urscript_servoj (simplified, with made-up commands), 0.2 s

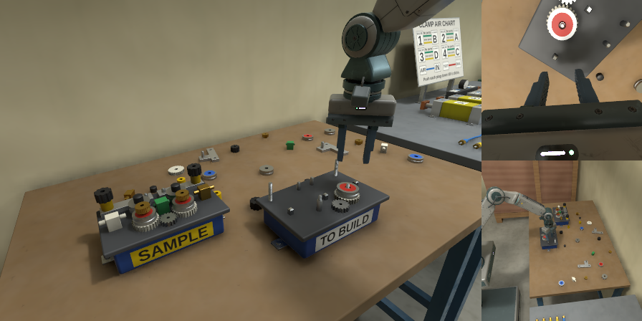R joints -41 45 -31 88 24 52 52, 601 197 123, 3 -3 -100, 76 66 0, 38. Torso joints 534. Base. Camera 269 639 359, 80 -43 -42, -49 -87 -5
servoj([-0.7163, 0.7921, -0.5332, 1.5446, 0.4221, 0.9066, 0.9155])
rq_move(167)
set_torso([0.534])
set_base([0.000, 0.000, 0.0000])

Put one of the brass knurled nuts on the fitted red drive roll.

servoj([-0.6035, 0.8084, -0.4974, 1.4979, 0.3785, 0.8883, 0.7133])
